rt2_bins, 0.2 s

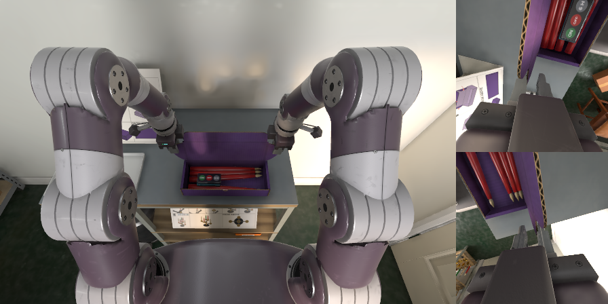R 465 -166 157, 16 1 -99, 99 -4 16, 23. L 469 183 156, 16 0 -99, -99 -1 -16, 22. Base. Head 0 55. Camera 16 0 773, 57 0 -82, 0 -100 0

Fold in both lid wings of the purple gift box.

0 124 128 123 128 129 127 252 123 128 122 128 128 127 253 128 128 128 128 128
